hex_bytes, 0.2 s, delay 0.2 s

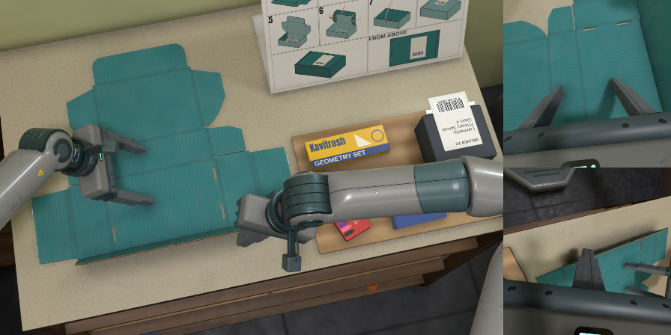R -10 1225 274, -38 92 -3, -92 -37 14, 0. L -214 1305 422, 49 86 11, 21 0 -98, 100. Base. Camera 1324, 0 95 32, 100 0 0

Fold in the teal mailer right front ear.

7916E895B7B6812737FFF804800802800800800380800800800
